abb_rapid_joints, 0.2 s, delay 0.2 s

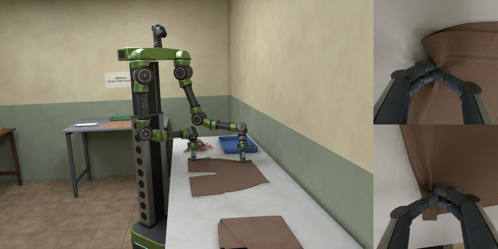R joints -55 -9 97 38 -73 109, 233 105 16, 0 0 -100, 48 -88 0, 0, tips 0 -4 141, 12 6 144, -12 6 144. L joints 10 13 73 39 -74 103, 568 241 16, 0 0 -100, 50 -87 0, 0, tips 0 5 141, 12 -7 144, -12 -7 144. Torso joints 719. Base. Camera 1356 -1509 709, -58 79 -21, 81 58 -4
T_ROB_R: MoveAbsJ [-54.7,-8.7,97.4,37.5,-72.6,109.4], vmax, fine, tool0;
T_ROB_R: g_MoveTo 0.0;
T_ROB_R: Set_thumb [0.0,-4.2,141.2];
T_ROB_R: Set_index [11.5,5.7,143.9];
T_ROB_R: Set_middle [-11.5,6.2,144.0];
T_ROB_L: MoveAbsJ [10.1,13.0,72.6,38.8,-73.9,102.8], vmax, fine, tool0;
T_ROB_L: g_MoveTo 0.0;
T_ROB_L: Set_thumb [0.0,4.8,141.4];
T_ROB_L: Set_index [11.5,-6.9,144.3];
T_ROB_L: Set_middle [-11.5,-7.3,144.1];
Set_torso [718.6];
Set_base [0.0,0.0,0.0];

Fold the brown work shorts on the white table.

T_ROB_R: MoveAbsJ [-54.7,-9.2,98.7,37.2,-72.8,109.6], vmax, fine, tool0;
T_ROB_R: Set_thumb [0.0,14.8,130.2];
T_ROB_R: Set_index [11.5,-10.3,135.8];
T_ROB_R: Set_middle [-11.5,-9.2,136.3];
T_ROB_L: MoveAbsJ [10.0,12.9,73.1,38.7,-74.0,103.1], vmax, fine, tool0;
T_ROB_L: Set_thumb [0.0,-13.5,130.5];
T_ROB_L: Set_index [11.5,9.0,136.7];
T_ROB_L: Set_middle [-11.5,8.4,136.7];
